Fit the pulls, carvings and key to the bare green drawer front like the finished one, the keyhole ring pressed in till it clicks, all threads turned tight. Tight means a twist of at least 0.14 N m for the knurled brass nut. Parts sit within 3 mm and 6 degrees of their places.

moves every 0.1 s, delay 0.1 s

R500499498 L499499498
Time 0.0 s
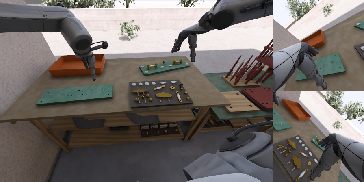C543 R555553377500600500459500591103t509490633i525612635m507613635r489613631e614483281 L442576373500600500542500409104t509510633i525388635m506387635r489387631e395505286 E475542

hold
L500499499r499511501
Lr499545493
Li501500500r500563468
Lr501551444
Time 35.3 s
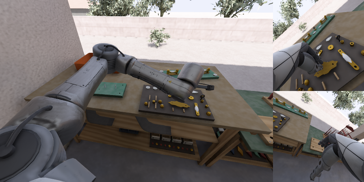C539 R652555270500600500549500587103t509490633i525612635m507613635r489613631e609485166 L560601362500600500472500404004t517460634i525441635m506440635r489457572e466542360 E529539

L492490501t498511500i500488500m500488500
L488493502t498511500i500489500m500489500
L490499502t498511499i500489500m500489500
L494504501t498510499i500490500m500490500
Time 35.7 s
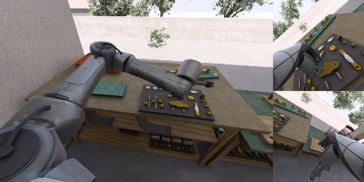C539 R652555270500600500549500587103t509490633i525612635m507613635r489613631e609485166 L557597363500600500472500404033t515474634i525425635m506425635r489457572e462541360 E529539

Lt499507500
L499501500
hold
hold
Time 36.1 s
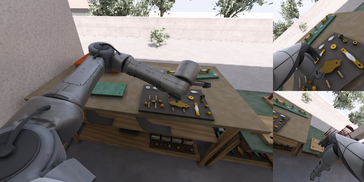C539 R652555270500600500549500587103t509490633i525612635m507613635r489613631e609485166 L556599363500600500472500404050t513482634i525417635m506416635r489457572e462541360 E529539

hold
L503503498
L507508496
L508515496
L507520497500501500500
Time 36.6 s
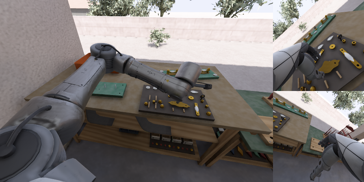C539 R652555270500600500549500587103t509490633i525612635m507613635r489613631e609485166 L559601362500600500472500404050t513482634i525417635m506416635r489457572e465544360 E529539

L504519498
L500513499
L498506499e500502501
L499503499
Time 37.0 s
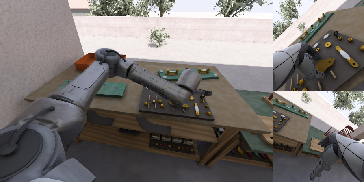C539 R652555270500600500549500587103t509490633i525612635m507613635r489613631e609485166 L560609362500600500471500404050t513482634i525417635m506416635r489457572e466548360 E529539

hold
hold
hold
hold
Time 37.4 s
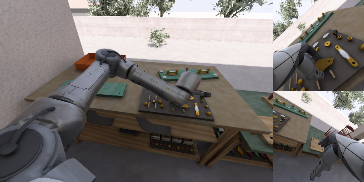C539 R652555270500600500549500587103t509490633i525612635m507613635r489613631e609485166 L560609362500600500471500404050t513482634i525417635m506416635r489457572e466548360 E529539

Lt501495500i500503500m500503500
Lt501494500i500504500m500504500
Lt501494500i500505500m500504500
Lt500501500i500499500m500504500
Lt500496499i500501500m500501500r500500499
Lt501492499i500503500m500502500r500499497
Lt501491499r500500497
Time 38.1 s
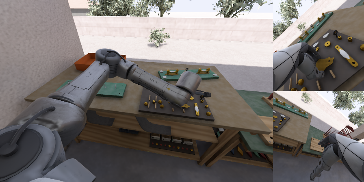C539 R652555270500600500549500587103t509490633i525612635m507613635r489613631e609485166 L560609362500600500471500404044t514479634i526419635m506420635r489457571e466548360 E529539

Lt500492499i500504499m500503499r500500497
Lt500493499i499505499m500504499r500499497
Lt500493499m500505499
L498498500t500493499m500504499
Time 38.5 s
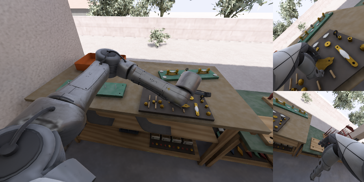C539 R652555270500600500549500587103t509490633i525612635m507613635r489613631e609485166 L561609362500600500471500404041t514477634i526420635m506420635r489456567e466548360 E529539

L498496499
L499492499t500494499
L499486500t500496499i500502500
L499483500t500495499i500503500m500503500r500500499
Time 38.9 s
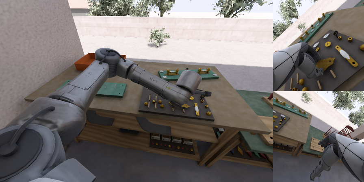C539 R652555270500600500549500587103t509490633i525612635m507613635r489613631e609485166 L560607362500600500471500404030t515470633i525424635m506424634r489455566e466546360 E529539

L499484499t500495499i500503500m500504500r500500498
L499488500t499504502i501500501m500500501r500501505
Lt500502502i501502501m500502501r500501506
L498498500t500500502i500504501m500503501
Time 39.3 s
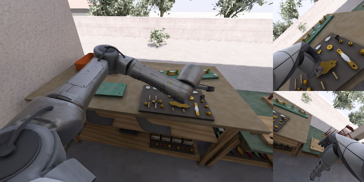C539 R652555270500600500549500587103t509490633i525612635m507613635r489613631e609485166 L560601362500600500471500404027t515469634i526426635m506426635r489456568e466543360 E529539

Lt501496500i500506500m500505500
Lt501495500i500507500m500505500
Lt501495500i500507500m500505500
Lt501496500i500506500m500505500
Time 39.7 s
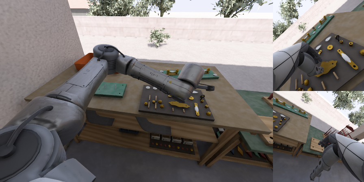C539 R652555270500600500549500587103t509490633i525612635m507613635r489613631e609485166 L560601362500600500471500404017t516465634i526433636m506432635r489456571e466543360 E529539

Lt501496500i500507499m500505500
Lt501496500i500507499m500505500
Lt501496500i500506500m500505500
Lt501496500i500504500m500505500
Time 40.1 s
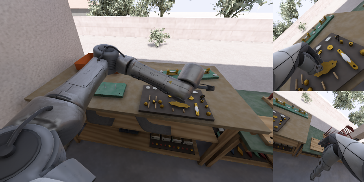C539 R652555270500600500549500587103t509490633i525612635m507613635r489613631e609485166 L560601362500600500471500404004t517460634i526442635m506438636r489456571e466543360 E529539

L499498500t500503500i500494500m500498500
L499495500t499507500i500489500m500492500
L497491500t498511500i500487500m500489500
L492490501t498511500i500488500m500489500
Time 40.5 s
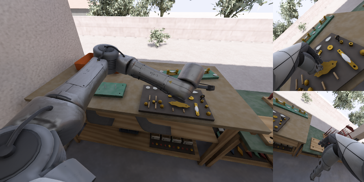C539 R652555270500600500549500587103t509490633i525612635m507613635r489613631e609485166 L560600362500600500471500404012t516463634i526436635m506435635r489456571e465542360 E529539

L489492502t498511500i500489500m500489500
L491498502t498511500i500489500m500489500
L495503501t498510500i500490500m500490500
L498504500
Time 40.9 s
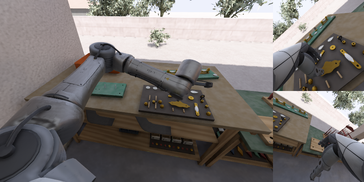C539 R652555270500600500549500587103t509490633i525612635m507613635r489613631e609485166 L557598363500600500471500404040t514477634i526421635m506421635r489456571e462542360 E529539

L499502500
hold
hold
L503502498
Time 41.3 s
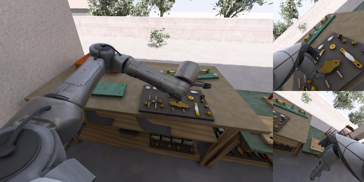C539 R652555270500600500549500587103t509490633i525612635m507613635r489613631e609485166 L557599363500600500471500404049t513482634i526417635m506416635r489456571e462542360 E529539

L507507497
L508516497
L506521497
L503519498
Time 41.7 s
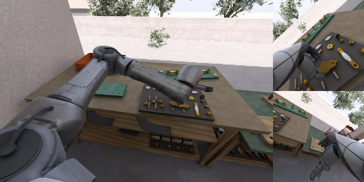C539 R652555270500600500549500587103t509490633i525612635m507613635r489613631e609485166 L560606362500600500471500404049t513482634i526417635m506416635r489456571e466547360 E529539

L500512499
L498506499
L498502499e501500501
L499500500e501498500
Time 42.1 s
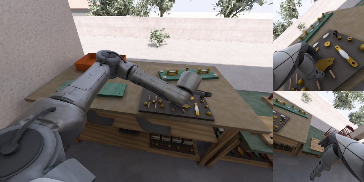C539 R652555270500600500549500587103t509490633i525612635m507613635r489613631e609485166 L561609362500600500471500404049t513482634i526417635m506416635r489456571e467549360 E529539

hold
hold
hold
Lt501493500i500504500m500504500
Lt501492500i500505500m500505500
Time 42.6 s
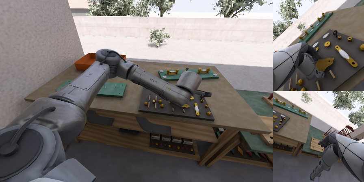C539 R652555270500600500549500587103t509490633i525612635m507613635r489613631e609485166 L561609362500600500471500404047t513481635i526418635m506417635r489456571e467548360 E529539

Lt500497500i500505500m500505500
Lt500497500i499501500m500501500
Lt501490498i499503499m500503499r500500499
Lt501489498r500500497
Lt501490498i500504499m500504499
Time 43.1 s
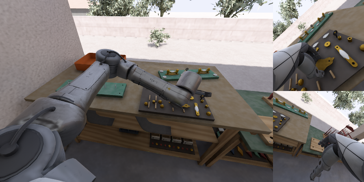C539 R652555270500600500549500587103t509490633i525612635m507613635r489613631e609485166 L561609362500600500471500404041t514477634i526419635m506420635r489456570e467548360 E529539

Lt500492499i500505500r500500497
Lt500493499i500504500
Lt500495499
L499501499
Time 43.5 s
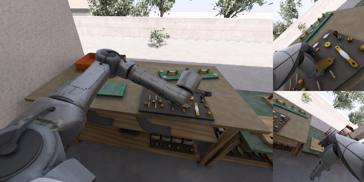C539 R652555270500600500549500587103t509490633i525612635m507613635r489613631e609485166 L561608362500600500471500404033t515471634i526422635m506422635r489456567e467548360 E529539

L499498499t500496499i499503499m500503499r500499499
L499493499t500495499i499504499m500504499
L499486499t500494499r500499498
L499482499t500492499i500503500m500504499r500499497
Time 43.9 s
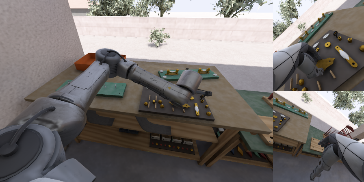C539 R652555270500600500549500587103t509490633i525612635m507613635r489613631e609485166 L561607361500600500471500404029t515469633i525425634m506424635r489455566e466546360 E529539

L498483500t500495499i500503500m500503499
L498488500t500495499i500504500m500504500r500499497
L498494500t499505502i501499501m501500501r500502508
L499497500t499504502i501501501m501502501
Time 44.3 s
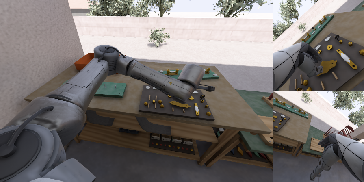C539 R652555270500600500549500587103t509490633i525612635m507613635r489613631e609485166 L561601361500600500471500404018t517462632i525429635m506428634r489454563e466544360 E529539

Lt500502502i500503501m500503501
L499499499t500498501i500505500m500504501
L498500499t501496500i500506500m500504500
Lt501495500i500506500m500505500
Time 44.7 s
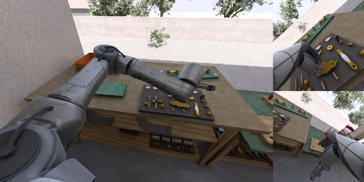C539 R652555270500600500549500587103t509490633i525612635m507613635r489613631e609485166 L561601361500600500471500404018t516465635i526432636m507431636r489456571e466544360 E529539

Lt501495500i500506500m500505500
L499499500t501496500i500506500m500505500
Lt501496500i500506500m500505500
Lt500498500m500503500
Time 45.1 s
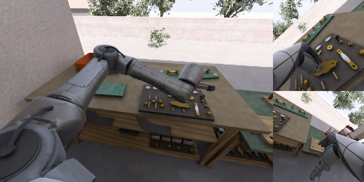C539 R652555270500600500549500587103t509490633i525612635m507613635r489613631e609485166 L561601361500600500471500404005t517459634i526439636m507438635r489456571e466544360 E529539

Lt499506500i500494500m500496500
Lt498510500i500489500m500492500
Lt498512500i500487500m500489500
Lt498511500i500489500m500489500
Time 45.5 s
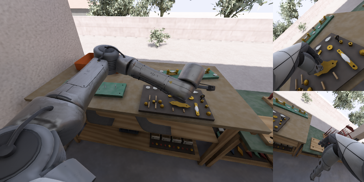C539 R652555270500600500549500587103t509490633i525612635m507613635r489613631e609485166 L561601361500600500471500404016t516465634i526433636m507433635r489456571e466544360 E529539

Lt498511500i500489500m500489500
Lt498511500i500489500m500489500
Li500492500m500492500
hold
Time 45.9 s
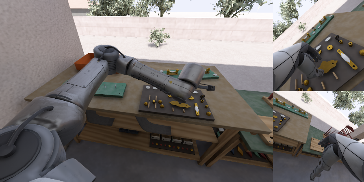C539 R652555270500600500549500587103t509490633i525612635m507613635r489613631e609485166 L561601361500600500471500404044t514479635i526419636m507419635r489456571e466544360 E529539

hold
hold
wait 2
L499502500
L501505500500501500500
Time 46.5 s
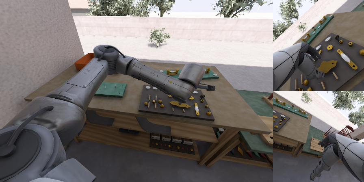C539 R652555270500600500549500587103t509490633i525612635m507613635r489613631e609485166 L561601362500600500471500404049t513482635i526417636m507416635r489456571e466544360 E529539

L501509500500502500500
L500513500
L500513500500501500500
L500510499
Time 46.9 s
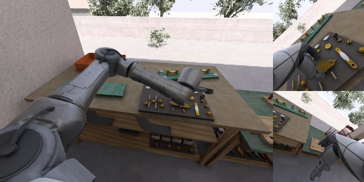C539 R652555270500600500549500587103t509490633i525612635m507613635r489613631e609485166 L561606362499600500469500405049t513482635i526417636m507416635r489456571e467547360 E529539

L499506499
L499503500
hold
hold
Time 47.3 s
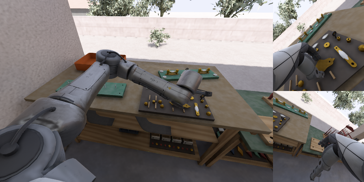C539 R652555270500600500549500587103t509490633i525612635m507613635r489613631e609485166 L562608362500600500469500405049t513482635i526417636m507416635r489456571e467549360 E529539

L498499499t501497500i500502500m500501500
Lt501494500i500505500m500504500
Lt501493500i500506500m500505500
Lt501494500i500506500m500505500
Lt500501500i500502500m500505500
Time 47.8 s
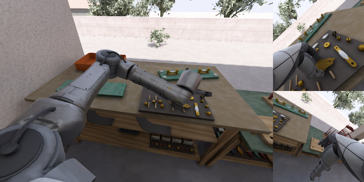C539 R652555270500600500549500587103t509490633i525612635m507613635r489613631e609485166 L561608362500600500469500405039t514476635i526421636m507421635r489456571e467549360 E529539

Lm500505500
Lt500498500i500502500m500501500
Lt501490498i499505499m500502499r500500499
Lt502484497i499508498m500505498r500500497
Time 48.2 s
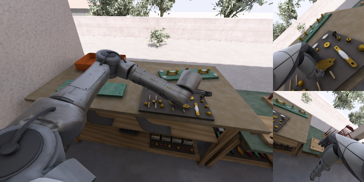C539 R652555270500600500549500587103t509490633i525612635m507613635r489613631e609485166 L561608362500600500469500405037t514476635i526424636m507424636r489456571e467549360 E529539

Lt501489498
Lt501490498r500500497
Lt501488497i499505499r500500497
Lt501487497i499506499m499506498r500500497
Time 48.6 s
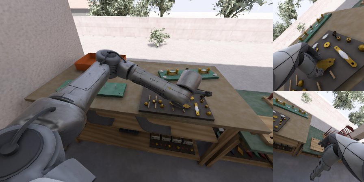C539 R652555270500600500549500587103t509490633i525612635m507613635r489613631e609485166 L561608362500600500469500405031t515473634i526427635m507424635r489456568e467549360 E529539

Lt501486497m499507498r500500497
Lt501485496i499507498r500499497
Lt501484495i499508498m500508497r500499497
Lt501483495
